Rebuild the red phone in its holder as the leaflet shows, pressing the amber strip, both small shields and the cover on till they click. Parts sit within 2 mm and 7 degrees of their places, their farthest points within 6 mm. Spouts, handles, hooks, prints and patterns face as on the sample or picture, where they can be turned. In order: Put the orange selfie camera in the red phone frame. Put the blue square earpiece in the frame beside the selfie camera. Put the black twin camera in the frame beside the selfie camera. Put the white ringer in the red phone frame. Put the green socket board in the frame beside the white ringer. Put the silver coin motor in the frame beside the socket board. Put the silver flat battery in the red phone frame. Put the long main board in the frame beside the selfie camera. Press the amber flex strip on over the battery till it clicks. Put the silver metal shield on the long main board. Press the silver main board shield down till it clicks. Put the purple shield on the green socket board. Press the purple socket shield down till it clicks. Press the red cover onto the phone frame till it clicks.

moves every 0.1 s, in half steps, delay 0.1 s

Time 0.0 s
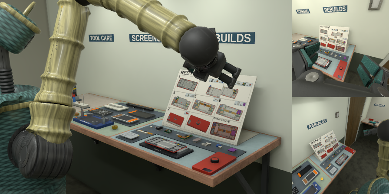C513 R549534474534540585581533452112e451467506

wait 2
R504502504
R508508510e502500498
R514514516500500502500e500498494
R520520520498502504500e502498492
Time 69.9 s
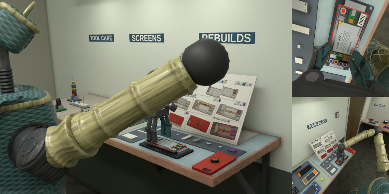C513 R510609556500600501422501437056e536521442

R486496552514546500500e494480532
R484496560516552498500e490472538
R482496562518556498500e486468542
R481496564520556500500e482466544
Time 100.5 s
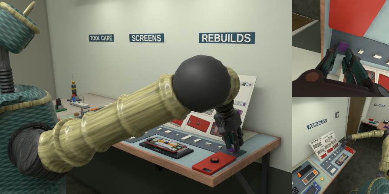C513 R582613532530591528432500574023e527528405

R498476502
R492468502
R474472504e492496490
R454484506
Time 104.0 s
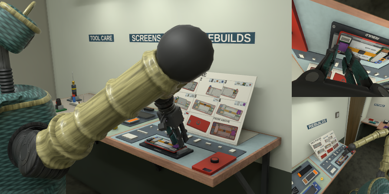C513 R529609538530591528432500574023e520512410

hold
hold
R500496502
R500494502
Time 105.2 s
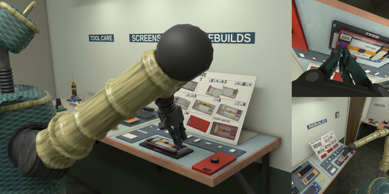C513 R530608538530591528432500574006e519512410

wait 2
R500504500
R500508500
R500514502
R500520502
R500522502
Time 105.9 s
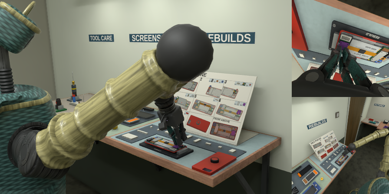C513 R530609538531591528432500574006e520512411

R502524502498500500500e512510508
Re512510506
hold
hold
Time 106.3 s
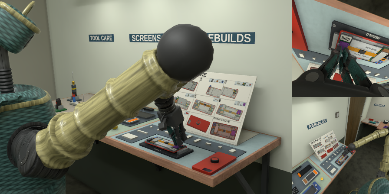C513 R530609538531591527432501574006e520512411

R502516502
R502510500
R504498500502498500500
R508486494502494500536
R518486482500486498500
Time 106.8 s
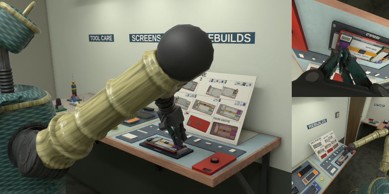C513 R530608538530591528431500573006e520513409

R528492468500478498500
R542496454500470500500e499576416
R548498446498464502500e501594410
R550500446498462500500e499598418
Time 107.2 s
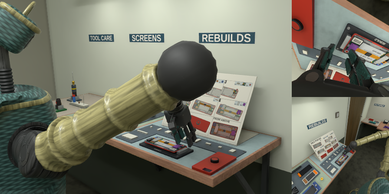C513 R538607530524591533419500559042e520528392

R550500448498460500500e501610426
R548500446498460500500e505626436
R550500446498462500500e504622448
R548502448498464500500e500602462
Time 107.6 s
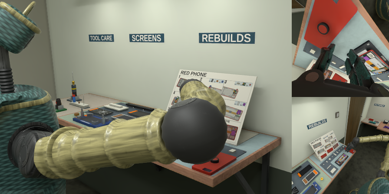C513 R549607519512592538405500532042e520554378

R540502454496468500500e496570474
R526502470498478500500e496538486
R514504486498488498500
R506508494
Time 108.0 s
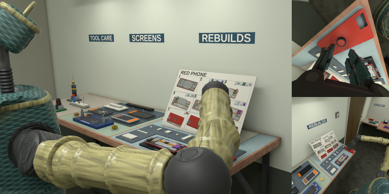C513 R557607510504592539401499512042e519565374

R500510500
R500510502500500500500
R500508502
R498504500
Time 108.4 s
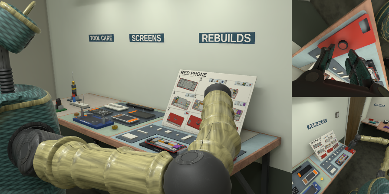C513 R557610510504592538401500511042e519566373

hold
hold
R500500502
hold
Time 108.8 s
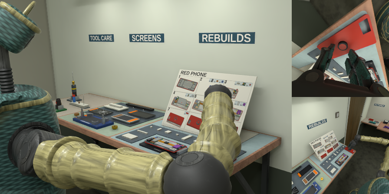C513 R557610510504592538401500511042e519566373

hold
R498502500
R498504502
R500510502
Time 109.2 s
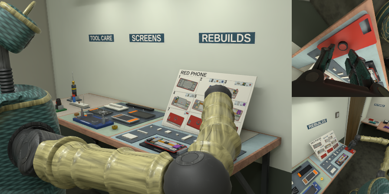C513 R557611510504592538401500511042e519566373

R500514502
R498512502
R498506502
R500502502
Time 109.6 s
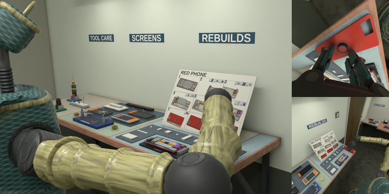C513 R557613510504592538401500511042e520566373

hold
R500500500
R498500500500498500480
hold
hold
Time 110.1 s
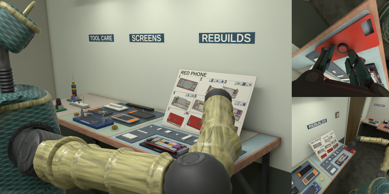C513 R557613510504592538400500510038e520566373

hold
hold
R500494502
R500486502
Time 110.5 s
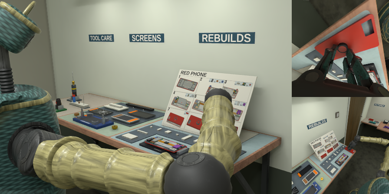C513 R557613510504592538400500510028e520566373

R498470500
R498458500
R498462502
R498476504500504500500
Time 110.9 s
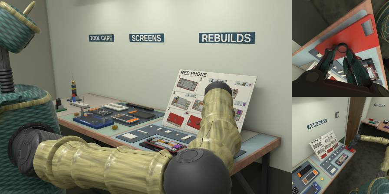C513 R557606510504592538400500510028e519564374

R492488512500512500500
R480496520500522500500
R468498534500538500500
R458498542500550500500
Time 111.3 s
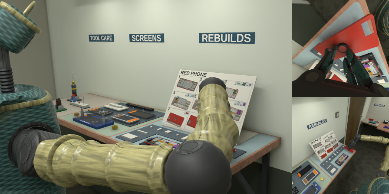C513 R553604514510592537404500527028e520559376

R454498548500554500500e516436542
R452500548500556500500
R452500548500558500500
R452498550500558500500
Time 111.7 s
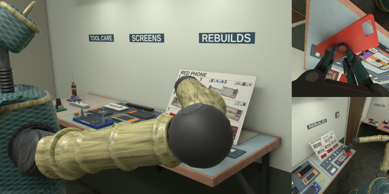C513 R543604524525592529424501565028e523541388

R452498550500556502500
R454500548500556502500e509406600
R454500546500558500500e507412608
R452498548502558500500
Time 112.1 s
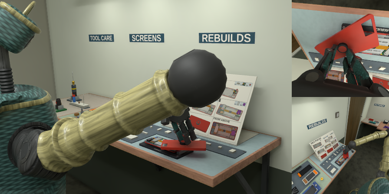C513 R533604534535592515458502591028e525520410

R452498548502556500500
R452498548500556500500
R456500542500552502500e487440612
R464502536500544502500e491460592
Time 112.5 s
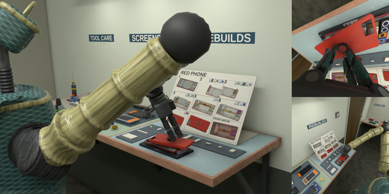C513 R523604544539592499499502600028e522503436

R476504524500528500500e496478560
R488506512500514500500e498492530
R496506504e500498510
R500506500
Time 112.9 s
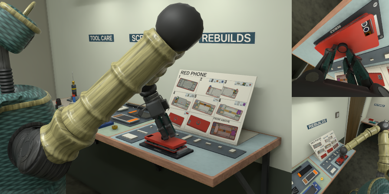C513 R520605547538592493513502599028e521500445

hold
R500502500
hold
hold
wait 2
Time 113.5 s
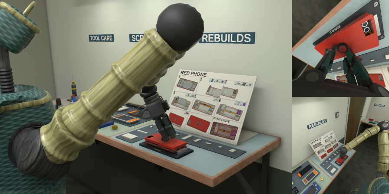C513 R520606547538592494512502599028e521500445

hold
R498502500
R498504500500498500500
R500504500500496500500
R500504498500496500500
R500504498
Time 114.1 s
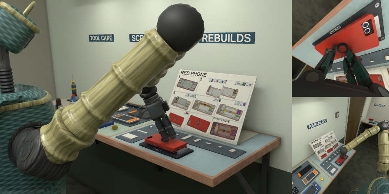C513 R520607547538592494510502599028e522500445

R500504500
R500506502
R500508500
R500514500
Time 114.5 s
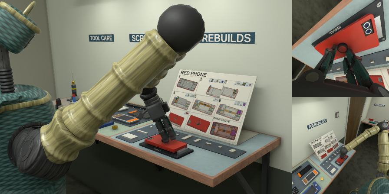C513 R520608547539592495510501599028e522500445

R500520500
R502524500
R502524498
hold
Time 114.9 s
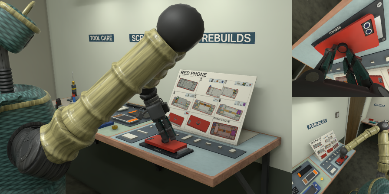C513 R520608547538592495510501599028e522500446

hold
R500518500
R500512500e506508502
R500506500
R498500500
R498498500
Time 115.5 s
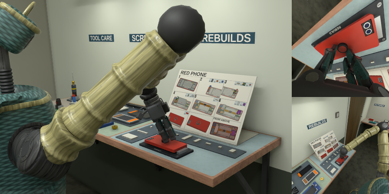C513 R520608547538592495510501599028e522501445

hold
hold
R498496500
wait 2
R498498500
R498500500500500500510
R498500500500500500507
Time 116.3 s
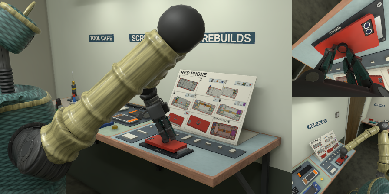C513 R520608547538592495510501599029e522501445

hold
hold
hold
R500498502
R500494502
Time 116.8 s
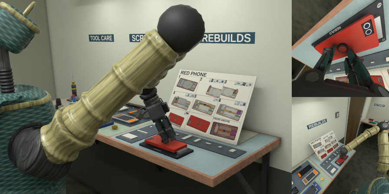C513 R520608547538592495510501599036e522501445

R498486500
R494474496
R490450490e484488474
R484428486500500500534e478484462
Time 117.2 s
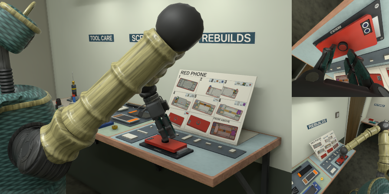C513 R519604547538592495510501599036e520499442

R482420486e474482460
R482424488e472482466
R488448492e480488478
R494472496e490494490
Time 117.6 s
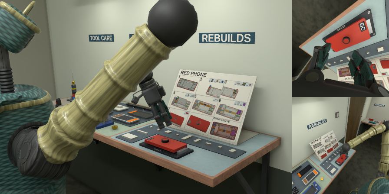C513 R515587544538592495510501599069e515495434

R498490498
hold
hold
hold
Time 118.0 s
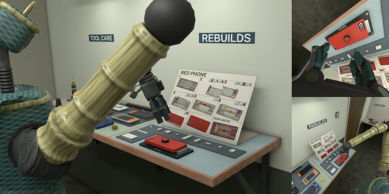C513 R515585543538592495510501599070e514495433

hold
hold
hold
hold
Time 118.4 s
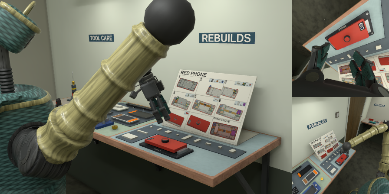C513 R515585543538592495510501599070e514495433

hold
hold
hold
hold
